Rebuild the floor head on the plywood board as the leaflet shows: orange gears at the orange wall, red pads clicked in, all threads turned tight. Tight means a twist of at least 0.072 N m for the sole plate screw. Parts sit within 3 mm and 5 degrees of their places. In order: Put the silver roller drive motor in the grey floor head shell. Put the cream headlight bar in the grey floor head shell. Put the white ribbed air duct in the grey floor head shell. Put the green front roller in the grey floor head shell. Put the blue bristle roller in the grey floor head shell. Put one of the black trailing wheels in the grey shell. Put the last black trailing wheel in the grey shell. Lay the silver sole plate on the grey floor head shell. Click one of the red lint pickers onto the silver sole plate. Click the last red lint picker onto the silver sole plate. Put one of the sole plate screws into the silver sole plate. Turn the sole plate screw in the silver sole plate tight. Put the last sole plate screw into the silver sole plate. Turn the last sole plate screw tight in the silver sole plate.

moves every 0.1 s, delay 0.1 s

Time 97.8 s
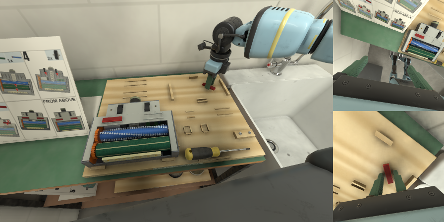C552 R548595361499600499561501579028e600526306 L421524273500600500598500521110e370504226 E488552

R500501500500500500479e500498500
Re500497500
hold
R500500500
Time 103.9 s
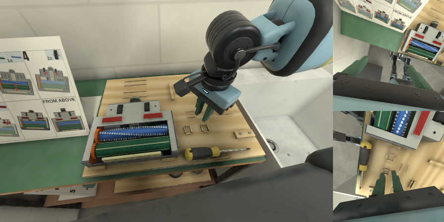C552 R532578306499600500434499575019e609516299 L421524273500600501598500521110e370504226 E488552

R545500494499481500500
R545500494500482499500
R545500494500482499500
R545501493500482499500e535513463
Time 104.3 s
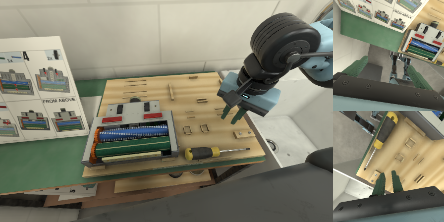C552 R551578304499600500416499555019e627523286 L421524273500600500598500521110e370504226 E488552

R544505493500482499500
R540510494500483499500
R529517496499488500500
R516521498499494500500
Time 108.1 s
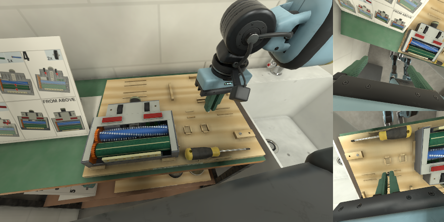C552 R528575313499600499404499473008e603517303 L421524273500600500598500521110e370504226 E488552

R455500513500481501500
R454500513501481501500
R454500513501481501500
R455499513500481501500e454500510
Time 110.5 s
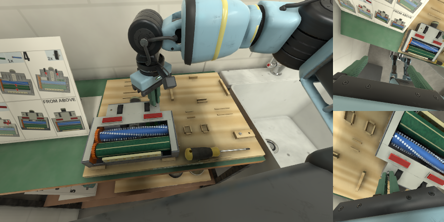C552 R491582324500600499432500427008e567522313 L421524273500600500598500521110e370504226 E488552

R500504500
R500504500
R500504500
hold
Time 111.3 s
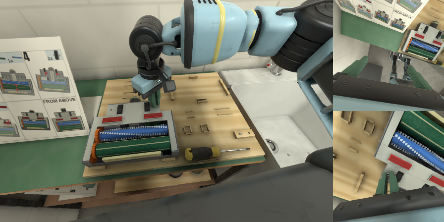C552 R491584323500600500423500436008e567523313 L421524273500600500598500521110e370504226 E488552

R500500500500554500500e500491498
R500500500500554500500
R499500500500555500500
R499500499500554500500
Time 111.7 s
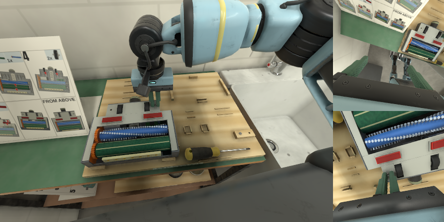C552 R491584323500600500401500512008e567519313 L421524273500600500598500521110e370504226 E488552

R499500499500554500500e499492498
R498500499500554500500
R498500500500555500500
R498500500501555501500e498492498
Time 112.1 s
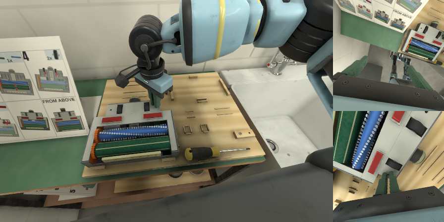C552 R491584323501600499440501580008e566516312 L421524273500600500598500521110e370504226 E488552

R497500500501555501500
R497500500500554501500e497490497
R497500500500555501500
R497500501501555500500
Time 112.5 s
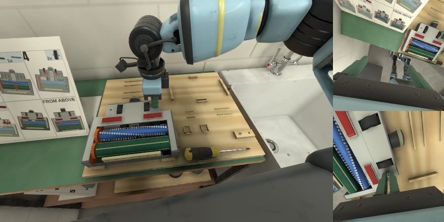C552 R491584323501600499517501598008e565512311 L421524273500600500598500521110e370504226 E488552

R497500501501554500500
R497500501501555501500e496488496
R497500501501555501500
R497500501501554501500
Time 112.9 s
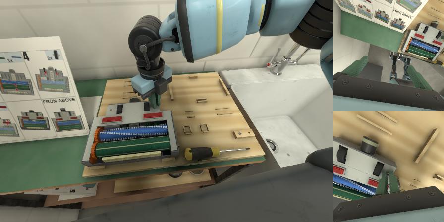C552 R491584323501600499583500555008e564508309 L421524273500600501598500521110e370504226 E488552

R497500501501555500500e494489495
R497500501501555500500
R497500501501555500500e493486493
R498500501501554501500
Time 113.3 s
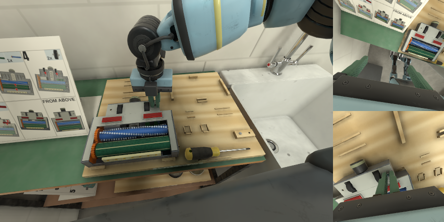C552 R491584323501600499597499477008e562503307 L421524273500600500598500521110e370504226 E488552

R498500501501554501500
R498500501500554500500
R498500501500555500500e489484491
R498500501501551500500
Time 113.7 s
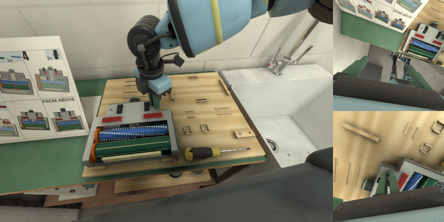C552 R491584323500600499550499414008e558497304 L421524273500600500598500521110e370504226 E488552

R498500500501532500500
R499500500500509500510
R499500500500479501506e509513508
R499500500500456501500
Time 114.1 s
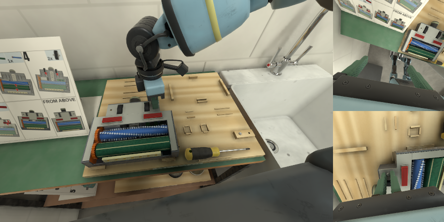C552 R491584323500600500536500407014e558497303 L421524273500600500598500521110e370504226 E488552

R501500501500447500500
R501499501500445500500
R500500500500445500500
R500500500500445500500
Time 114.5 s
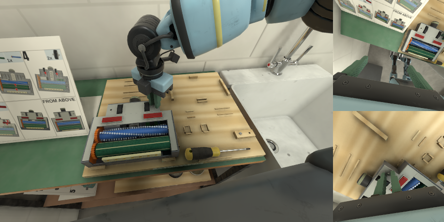C552 R491584323500600500592500461014e562503307 L421524273500600500598500521110e370504226 E488552

R500500500500445500500
R500500500500445500500
R500501500500445500500
R500501500500445500500e503508503
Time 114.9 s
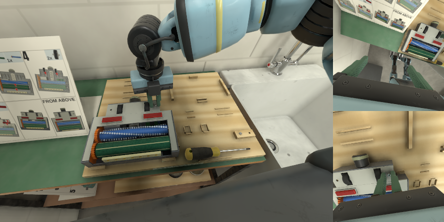C552 R491584323500600500591500541014e564509310 L421524273500600500598500521110e370504226 E488552

R500500500500445500500
R500499500500445500500
R501501500499445500500
R500500501499445500500
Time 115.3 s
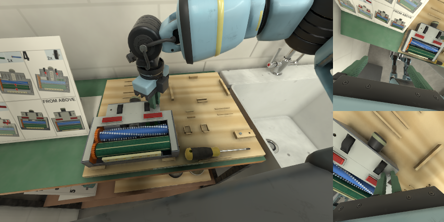C552 R491584323500600500532500595014e566514311 L421524273500600500598500521110e370504226 E488552

R500500500500446500500e502507502
R500500500500446500500
R500500500500445500500
R500501501500445500500e502508502
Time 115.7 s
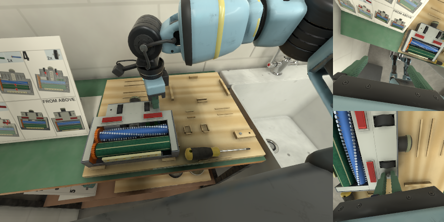C552 R491584323500600500453500589014e566517312 L421524273500600500598500521110e370504226 E488552

R500501500500445500500
R500500500499445500500
R500500500499445500500e502505501
R500500500500445500500
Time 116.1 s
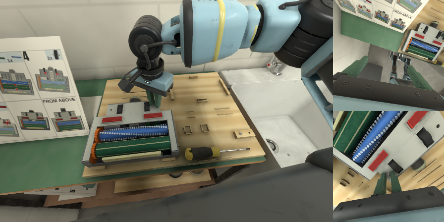C552 R491584323500600500404500527014e567521313 L421524273500600500598500521110e370504226 E488552

R500500500500444500500
R500500500500445500500
R500500500500445500500
R500500500500445500500e500503501
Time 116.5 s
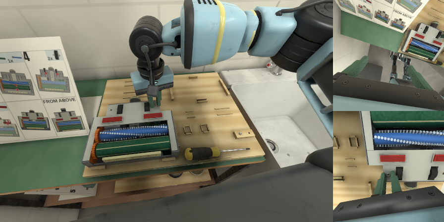C552 R491584323500600500415500448014e567524314 L421524273500600500598500521110e370504226 E488552

R501501500500445500500
R500500500500448500500
R500501500500468500500
R500502500500488500500
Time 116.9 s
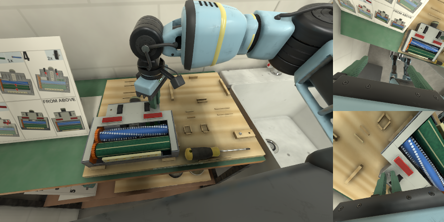C552 R491584323500600500467500406014e568526314 L421524273500600500598500521110e370504226 E488552

R500502500
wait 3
R500501500
hold
hold
R500500500
R500499500500503500486
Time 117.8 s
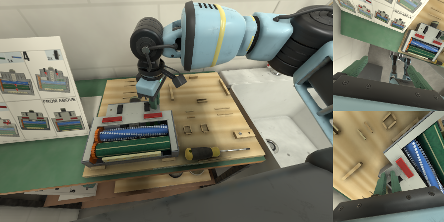C552 R491585323500600500468500405014e568526314 L421524273500600500598500521110e370504226 E488552

R500499500500522500500
R500499500500543500500e499492500
R500499501500554500500
R500499500500556500500
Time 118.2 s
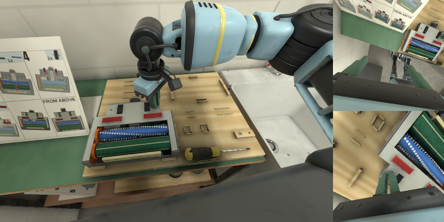C552 R491585323500600500432500426008e567524314 L421524273500600500598500521110e370504226 E488552

R500499500500555500500
R500499500500554500500e497493499
R499499500500555500500
R499499500500555500500
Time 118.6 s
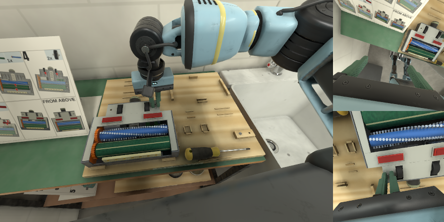C552 R491585323500600500400500499008e567522313 L421524273500600501598500521110e370504226 E488552

R499499500500556500500e498491498
R499499500500555500500
R498499500501554500500
R498499500501554500500
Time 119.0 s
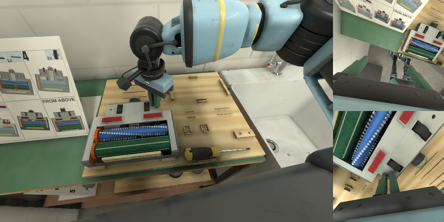C552 R491584323500600499431501573008e567518312 L421524273500600500598500521110e370504226 E488552

R498499500500555500500
R498499500500556500500e498489497
R498499500501555500500
R497499501501555500500
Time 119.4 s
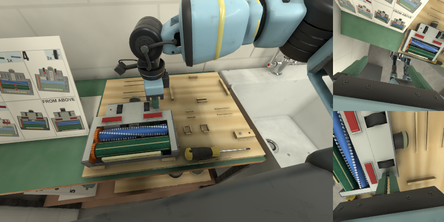C552 R491585323501600499506501600008e566515311 L421524273500600500598500521110e370504226 E488552

R497499501501555501500
R497499501501555501500e496490497
R497499501501555500500
R498499501501554500500
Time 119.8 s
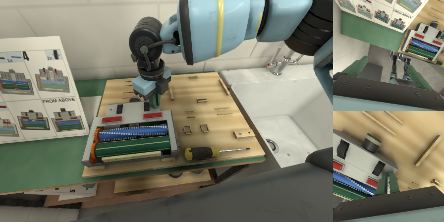C552 R491585323501600499577500564008e565511310 L421524273500600500598500521110e370504226 E488552

R498499501501555500500e496487495
R498499501501556500500
R498499501501555500500
R498499501501555500500
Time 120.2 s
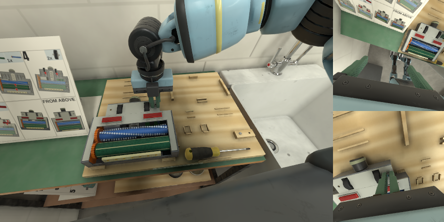C552 R491585323500600499599499488008e563506308 L421524273500600500598500521110e370504226 E488552

R498499501500555500500e493485493
R498499501500555500500
R498499501500555500500
R499499501500551500500
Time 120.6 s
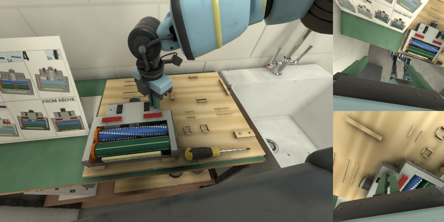C552 R491585323500600499559499419008e560500306 L421524273500600500598500521110e370504226 E488552

R499499500501532500500
R499499500501509500510
R499499500500480500506
R499499500500456500500
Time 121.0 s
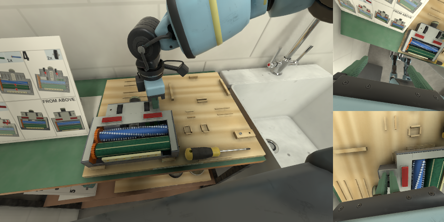C552 R491584323500600500529500404016e560499305 L421524273500600500598500521110e370504226 E488552

R500500501500446500500
R501500501500445500500
R501501500500445500500e506510505
R500501500500445500500
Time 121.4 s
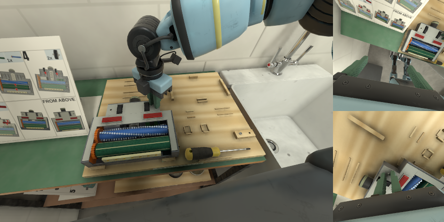C552 R491584323500600500588500452014e563505308 L421524273500600500598500521110e370504226 E488552

R500500500500445500500
R500500500500445500500
R500500500500445500500
R500500500499446500500
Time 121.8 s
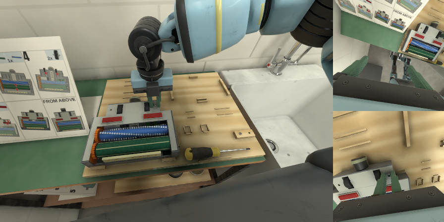C552 R491584323500600500595500532014e564510310 L421524273500600500598500521110e370504226 E488552

R500500500500445500500e503509503
R500500500500444500500
R500500500500445500500
R501501500500445500500e502507502
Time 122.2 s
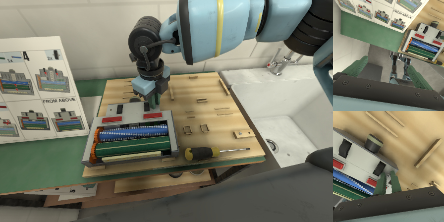C552 R491584323500600500542500591014e566515311 L421524273500600500598500521110e370504226 E488552

R500501500500445500500
R500500500499445500500
R500499500499446500500
R500500501500445500500e502505501
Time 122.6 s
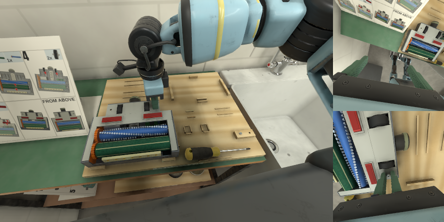C552 R491584323500600500462500593014e567518312 L421524273500600500598500521110e370504226 E488552

R500501500500445500500
R500500500500445500500
R500499500500445500500
R501500500500444500500e501504501
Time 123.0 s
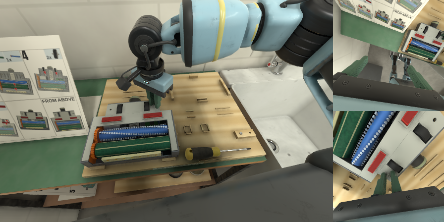C552 R491584323500600500407500536014e567521313 L421523272500600500598500521110e370504226 E488552

R500500500500445500500
R500501500500445500500
R500501500499445500500
R500500500499445500500
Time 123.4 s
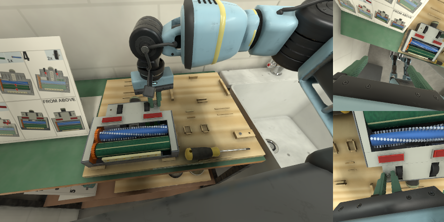C552 R491585323500600500410500456014e567524314 L421524273500600500598500521110e370504226 E488552

R500500500500445500500e500502501
R500500500500449500500
R500499500500468500500
R500500500500488500500
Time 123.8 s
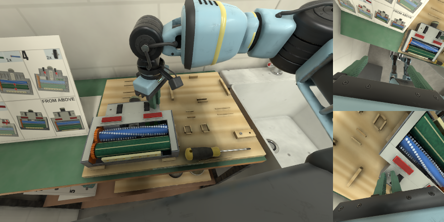C552 R491584323500600499464499407014e568525314 L421523272500600500598500521110e370504226 E488552

hold
hold
R500500500500523500486
R500500500500546500500
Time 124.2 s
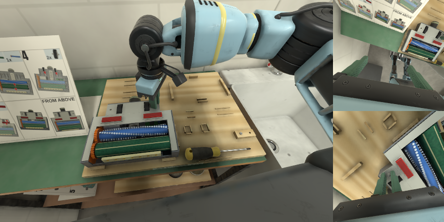C552 R491584323500600500465500406014e568525314 L421524272500600500598500521110e370504226 E488552

R500500500500555500500
R500500501501555500500e498493499
R500500500501555499500
R500500500500555500500
